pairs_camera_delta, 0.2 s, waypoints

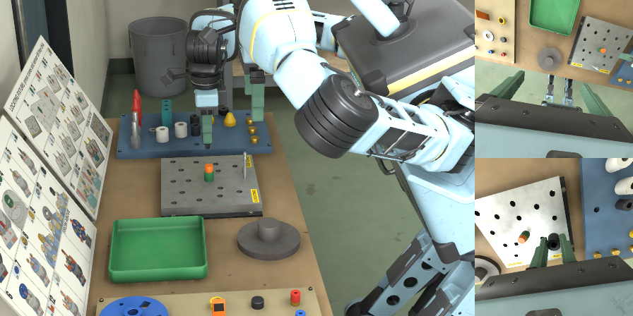R -68 -52 1772, 1 88 47, -8 -47 88, 23. L 30 -104 1436, 0 89 46, -9 -46 88, 110. Base. Camera 855, 0 -89 -46

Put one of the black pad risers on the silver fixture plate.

R: position x=+13 y=+18 z=-46 rotation rx=-0.2 ry=-0.1 rz=+0.0 grip=-23 | L: position x=+0 y=+0 z=+0 rotation rx=+0.0 ry=+0.0 rz=+0.0 | base forward=+0 left=+0 turn_left=+0.0
